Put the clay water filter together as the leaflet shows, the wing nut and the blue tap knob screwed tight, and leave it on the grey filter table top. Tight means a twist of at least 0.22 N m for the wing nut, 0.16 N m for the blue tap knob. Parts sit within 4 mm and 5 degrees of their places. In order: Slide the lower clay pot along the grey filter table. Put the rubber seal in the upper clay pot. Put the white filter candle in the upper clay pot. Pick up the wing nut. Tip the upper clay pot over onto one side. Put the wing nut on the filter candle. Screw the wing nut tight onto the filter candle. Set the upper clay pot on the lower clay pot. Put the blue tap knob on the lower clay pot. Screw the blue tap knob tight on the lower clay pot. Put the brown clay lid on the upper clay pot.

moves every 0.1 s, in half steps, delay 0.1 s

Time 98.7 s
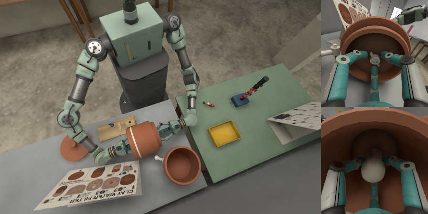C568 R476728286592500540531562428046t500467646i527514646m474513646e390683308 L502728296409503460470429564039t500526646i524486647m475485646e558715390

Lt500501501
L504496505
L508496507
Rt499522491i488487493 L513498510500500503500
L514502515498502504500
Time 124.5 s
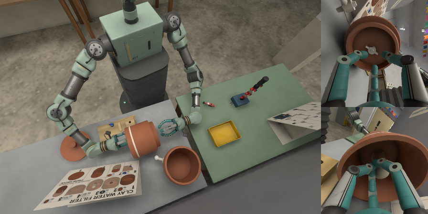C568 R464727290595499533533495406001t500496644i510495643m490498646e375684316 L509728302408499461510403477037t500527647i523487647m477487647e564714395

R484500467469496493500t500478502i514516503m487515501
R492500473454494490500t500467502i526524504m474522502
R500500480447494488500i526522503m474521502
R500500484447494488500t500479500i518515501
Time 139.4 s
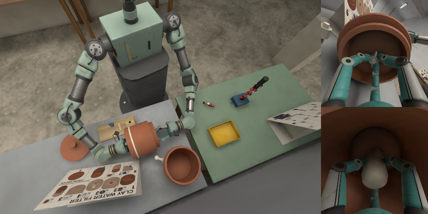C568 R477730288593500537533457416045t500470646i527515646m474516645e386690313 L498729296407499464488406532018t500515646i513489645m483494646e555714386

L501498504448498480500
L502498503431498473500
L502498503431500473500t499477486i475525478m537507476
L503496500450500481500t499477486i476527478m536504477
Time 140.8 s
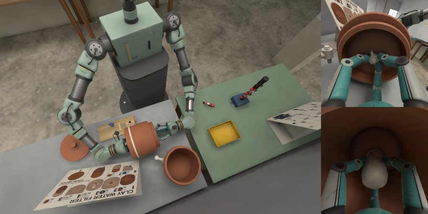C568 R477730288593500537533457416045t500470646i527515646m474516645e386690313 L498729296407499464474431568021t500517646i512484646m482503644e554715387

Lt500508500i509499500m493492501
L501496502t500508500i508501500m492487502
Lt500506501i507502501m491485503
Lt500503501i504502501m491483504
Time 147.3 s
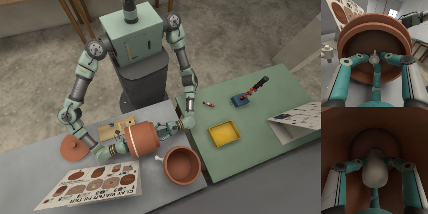C568 R477729288593500537526430433045t500470646i528516646m475515645e386691313 L498729296407499464475430566026t500522644i514484645m480498645e555714387

Rt502525489i464481479 L505498503i499500500m500498500
Rt502525489 L508498507
Rt502525489i463481478m523482487 L515498509m500498499
Rt502525489i463480477 L523498513m501498499
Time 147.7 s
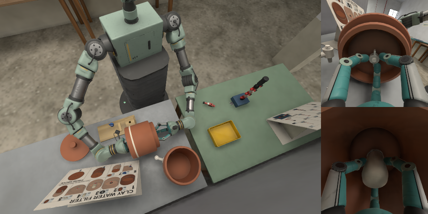C568 R477729288593500537526430433045t500470646i527517646m474515645e386691313 L499729296407499464475430566025t500520644i514484646m480497645e555714387

R500500503493500498500t502525489 L523498510522500508500
R501500502482500494500t502525489i464480478 L516498508556500522500t500502501i506499500m497496501
R501500502471500489500t502525488 L505496503588500535500t500504502i508501501m496494502
R501500502465500487500t502525489 L501498504605500543500t500505502i508501501m496493502
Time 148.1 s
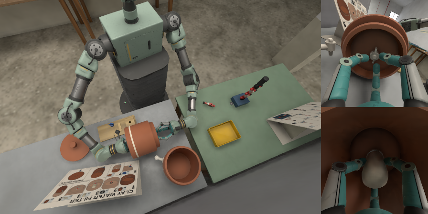C568 R477729288593500537525426437045t500470646i526517646m473514646e386691314 L502729298407499464480418553027t500521644i516484646m480494644e557714388

R501500502463500486500t502525489i465478477m525484487 L500496503610500543500t500504502i505502501m498495502
R501498502463498486500t502525489m527485488 L500498503610500543500t500503501i503501500m499496501
R501498502471498489500t501525489i466476477m528487488 L492496499588500535500
R501498502482500494500t501525489 L481496495553500522500
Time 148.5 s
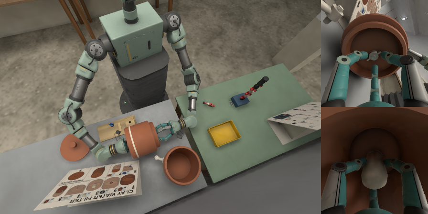C568 R477730288593500537519414453045t500470646i523519646m470513646e385692314 L502729298407500463503400493036t500526646i522486646m477488646e559713388

R501498502492500496500t501525489i468475477m529488487 L475496494i501500500
Rt501525489i470476479m529489487 L479496493
Rt501525489i470475479 L488498497
Lt500499500
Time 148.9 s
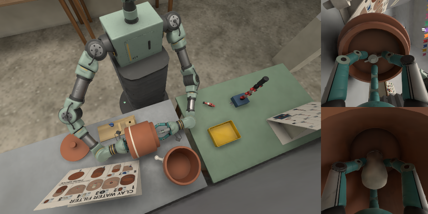C568 R477730288593500537517411458045t500471646i524518646m471513646e385693315 L499729296407499463510403478038t500528647i523486646m477487646e557713387

Lt500499500i497502501m504502501
Rt501525489i470476479m529489487
Li496503500m504502500
Rt501525489i471475480m529490488 Li495503500m505503500
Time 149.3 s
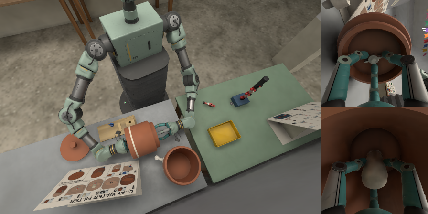C568 R477730288593500537517411458045t500471646i524518646m471514646e386693315 L498729296407499463510403478035t500529647i521488647m479488647e557713386

Li495503500m505503500
Li498501500
Rt501525489i470475479m529490487 Li500500499m505502499
Lm506502499
Lm503501499
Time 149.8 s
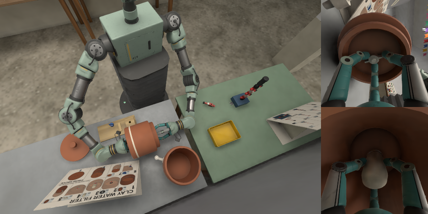C568 R477730288593500537517411458045t500471646i525517646m472514646e386693315 L498729296407499463510403478030t500529647i519489647m483491647e557713386

Rt501525489i471474479m529491488 Lt500488495i485509493m513507493
Lt500478490i473516484m524513484
Lt500471486i466519476m531517476
Li468518477
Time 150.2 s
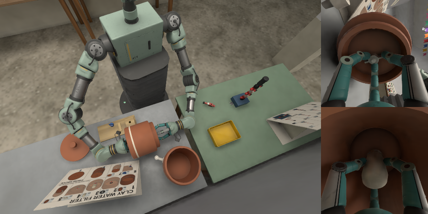C568 R477730288593500537517411458045t500471646i526517646m472515646e386693315 L498729296407499463510403478026t500527646i517491646m485492646e557713386

hold
R500496503526500510500 L500498503484500492500m530517477
R500496503571500528500t501525489m529491488 L500498503458500482500
R500496503583500534500 L500498503451500480500
R501496504560498524500 L500498503463500486500
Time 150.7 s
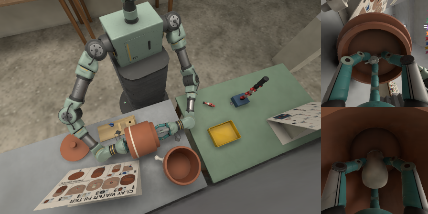C568 R477730288593500536521419446045t500471646i528515646m475517646e386692314 L498729296407499463506401486025t500527646i516490646m485493646e557713386

Rt501525489i465480479m523484488
Rt501525489i463484479m520481488 Li472520479m533514478
Rt501525489i462485479m519479488
Rt501525489i462486479m519478488
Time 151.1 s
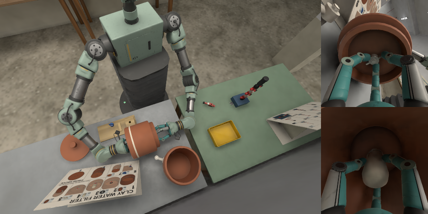C568 R477730288593501537529438428046t500471646i531510646m479522645e386691313 L498729296407499464500400502025t500527646i514489646m484495646e556713386

Rt502525489i460486478m519477488 L499498506492500496500i473521479m533512477
Rt502525489i460486477m520476488 L499498506459500484500
Rt502525489i460487478m520476487 L499498506425500470500
Rt502525489i461488479m520475487 L500498503400498459500
Rt502525489m522475486 L501490502398498461500t500483491i471520477m529509480
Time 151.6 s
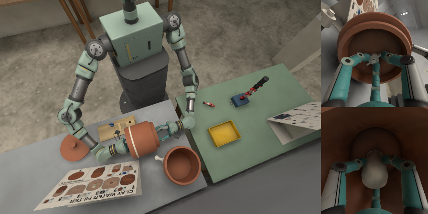C568 R477730288593500537529437428045t500470646i528511646m476521646e386691313 L498730296407500464493402519017t500518643i514488646m486500644e556714387

Rt502525489i462486478 L501492502428500473500i474523478m530507480
Rt502525489m523475485 L502494503460502485500i477526479m531505480
Rt502525489i462487478m524475485 Li480529480m531502481
R500500503t502525489m525475485 Li480530479
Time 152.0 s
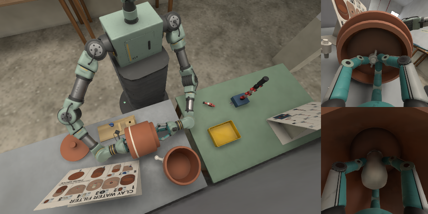C568 R477729288593500537529437427045t500470646i527513646m474519646e386691313 L498730296407500463476423560016t500516643i508483644m487505642e555714387

Rt502525489m525474485 Li481531479m529500482
Rt502525489 Lt500486492i480530479m528501483
Rt502525489m525474484 L502492503501500502500t500493497i489515492m513502493
Rt502525489i463487478 L504492505t500501500i499500500m499500500
Rt502525489m525473484 Lt500502500i501499500m499499500
Rt502525489 Lt500503500i503499500m498498500
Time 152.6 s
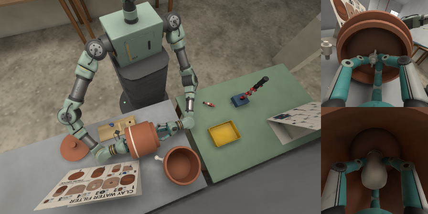C568 R477729288593500537529437428045t500470646i526513646m473519646e386690313 L498730296407500463476425561018t500516643i508482645m486505643e555714387

Rt502525489 Lt500504500i504500500m498498500
Rt502525489i464487479 Lt500506501i508499500m492491501
Rt502525489 Lt500505502i511502501m490486502
Rt502525489 L501498502t500504503i513506502m489485503
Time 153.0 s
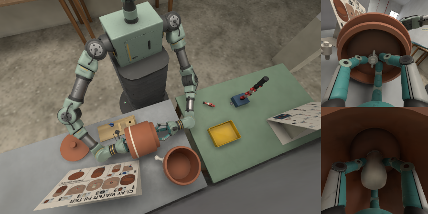C568 R477729288593500537529437428045t500470646i524515646m471516646e386690313 L498729296407499464476424561026t500521643i512479645m482503643e555714387

Rt502525489i466485479m529476483 Lt500503503i508506502m496488503
R501504502501500502500t502525489 Lt500502502m500494502
Rt502525489 Lt500502501
Rt502525489i467484479m530477483 Li500501500m503498500
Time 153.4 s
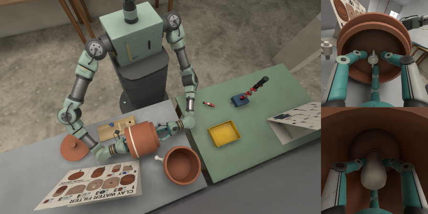C568 R477729288593500537529438427045t500470646i523516646m470516646e386690313 L498729296407500464476424561039t500526647i524485647m474488646e555714387

Rt502525489 L504498502t500501500m503498500
Rt502525489 L508498504
Rt501525489 L516498508m503498500
Rt501525489i467484480 L523496510m504497500
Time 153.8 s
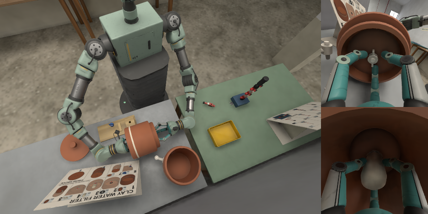C568 R477729288593500537529438427045t500471646i523516646m470516646e386690313 L499729296407500464477424561039t500527647i524486647m475487647e555714387

R500504503482500494500t501525489m531477483 L523496510523500510500
R500504503452500481500t501525489i468483480 L513496507560500524500
R501504502425500470500t501525489m531478483 L505498506595500537500m500501500
R500502500412498465500t501525489 L501498504611500545500m498502500e500500497
